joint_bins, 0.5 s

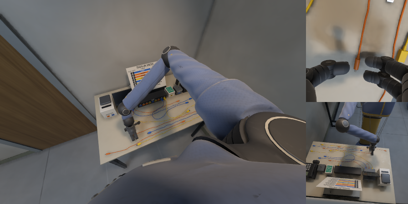R joints 81 15 -127 113 -53 -24 -5, 505 11 38, 2 5 -100, -99 -13 -3, 25, tips 0 -25 159, 15 23 160, -15 23 160. Torso joints 929. Base. Camera 127 -32 937, 56 -23 -79, -38 -92 0

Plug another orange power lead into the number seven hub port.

111 134 135 116 129 120 112 43 128 128 128 128 128 128 128 128 128 129 128 128 128
